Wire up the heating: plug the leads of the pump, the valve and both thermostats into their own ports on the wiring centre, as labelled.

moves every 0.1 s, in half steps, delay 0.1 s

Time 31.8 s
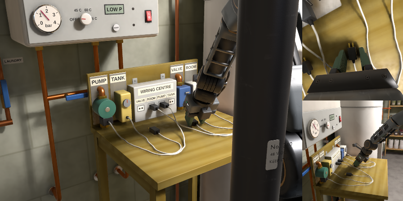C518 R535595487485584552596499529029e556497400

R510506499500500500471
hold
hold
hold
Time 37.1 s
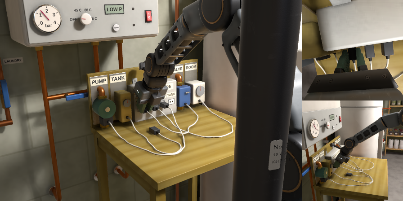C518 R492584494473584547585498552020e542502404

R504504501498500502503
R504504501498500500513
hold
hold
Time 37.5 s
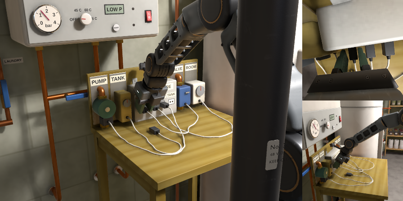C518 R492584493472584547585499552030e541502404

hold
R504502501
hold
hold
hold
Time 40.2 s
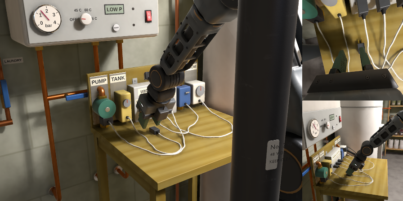C518 R495589468474584548587499549036e545494389

R524514525
R531508520
R531508516
R527514508498500500500
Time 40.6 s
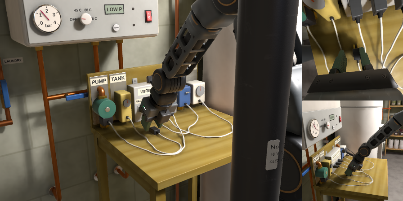C518 R499591472474584548587499549036e546494392

R520518501498500500493
R514518500
R510514501
R508510503
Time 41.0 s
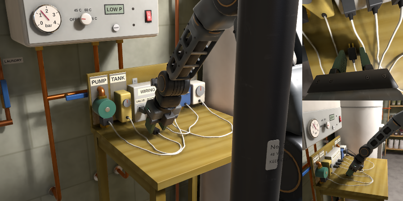C518 R501594471474584548587499549036e546495393

hold
hold
R511502504500500502471
hold
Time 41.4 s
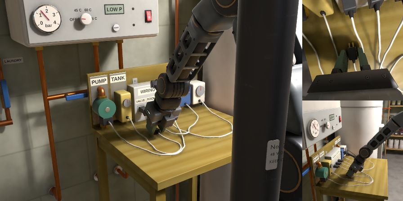C518 R501595471474584548587499549025e546495393

hold
hold
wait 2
R511496504
R510488503
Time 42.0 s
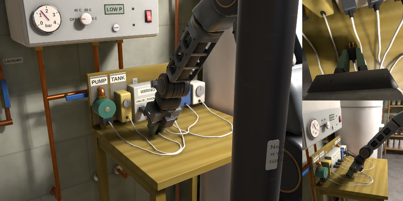C518 R501594471474584548587499549020e546495393

R512470502
R515456504498498500500
R520444513
R526444528498498502500
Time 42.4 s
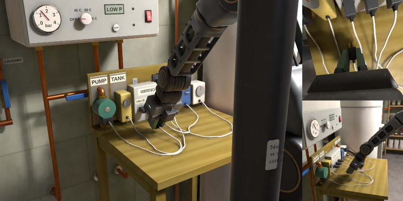C518 R502587471474584548587499549020e549492388

R539456547
R552472563500498500500
R557488574500498500500
R560498580500498500500
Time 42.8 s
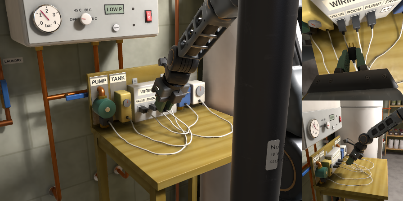C518 R510577482473584547586500550020e552493392

R560506580
R555510575
R542518563500498500500
R527524549
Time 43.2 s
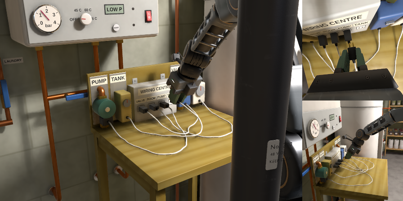C518 R523579499472584546586500552020e554499403

R511526535
R501526522
R498522512
R499514506
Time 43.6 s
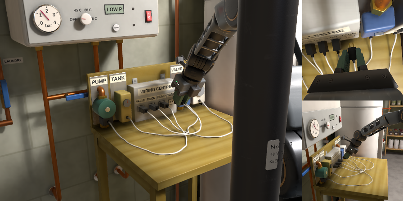C518 R524583505472584546585500552020e554503409

hold
hold
hold
R501504504
R497506508
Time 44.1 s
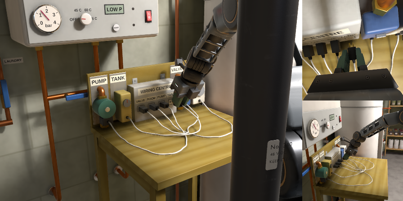C518 R523584505472584546585500552020e554503409

R496506511502500500500
R494504513
R494502513
R496504513
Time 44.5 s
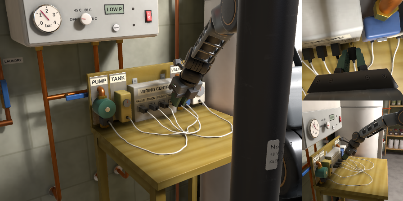C518 R522584508472584547586499552020e553505411

R496504513
R494504515
R492506517502500502500
R492508517
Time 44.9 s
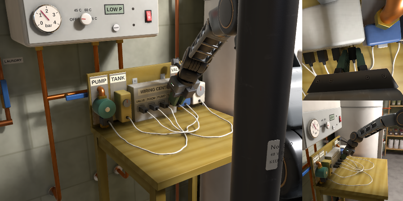C518 R520584510472584547586499552020e552506413

R494508515
R493508519
hold
R491508520
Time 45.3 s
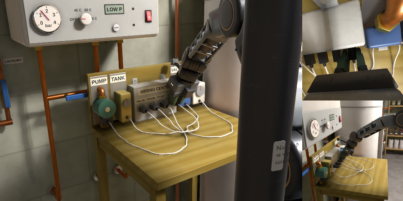C518 R520584510472584547585500552020e551508414

hold
hold
R492508515
R495506509
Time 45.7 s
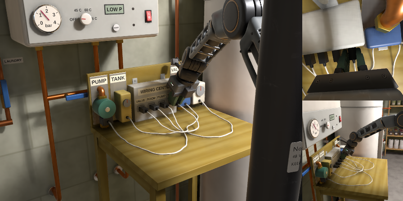C518 R520584510472584547585500552020e550509415

R501506504502500500500
R504504499
hold
R504504499498500500500
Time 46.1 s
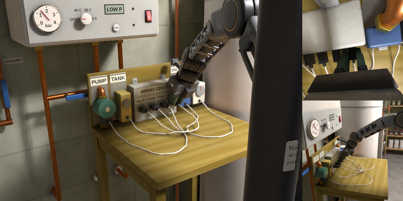C518 R520584510473584548586498552020e551507414

hold
hold
R506504501498500502510
R504504499498500502503
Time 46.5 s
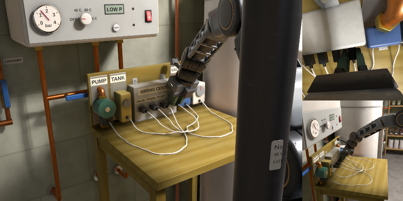C518 R520584510473584547586499552020e552506413

R504504501500500502513
hold
hold
hold
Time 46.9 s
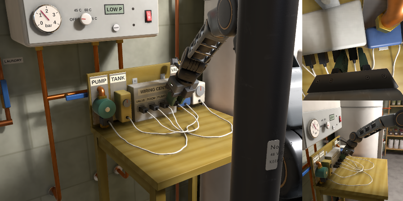C518 R520584510472583548586499552033e552506413

hold
hold
R506498497
R507490495
R510478488
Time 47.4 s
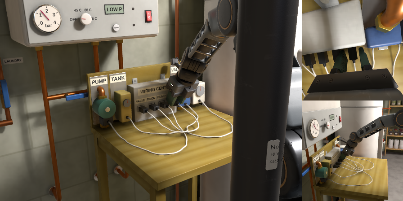C518 R521583510472584547586499552033e552505412

R515468482
R522456470
R528450459
R535444448
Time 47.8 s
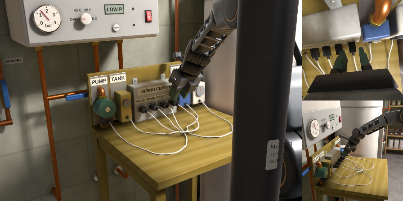C518 R525573503472583548586499552033e555499404

R538444444
R537450448
R532460455
R526472468
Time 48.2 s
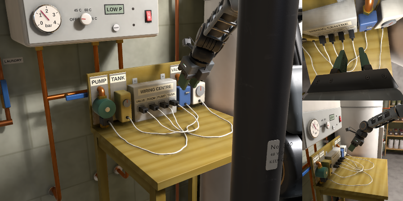C518 R531563493472583548586499551033e559492390

R517484479
R509496491
hold
hold
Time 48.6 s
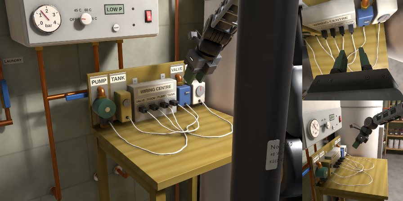C518 R533559489472584548586499551033e560490387

hold
R502502502
hold
R503502504
R503502504
hold
